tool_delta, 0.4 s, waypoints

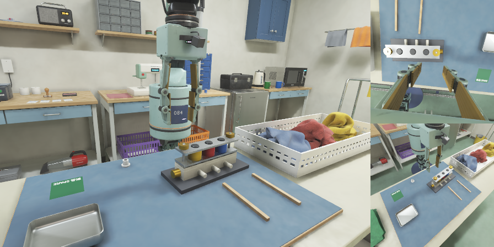R -12 149 592, 0 100 0, -88 0 -47, 70. Base. Camera 354, 1 29 96, 100 -3 0

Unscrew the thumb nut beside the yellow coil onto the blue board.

R503493502500500510500 B500501500
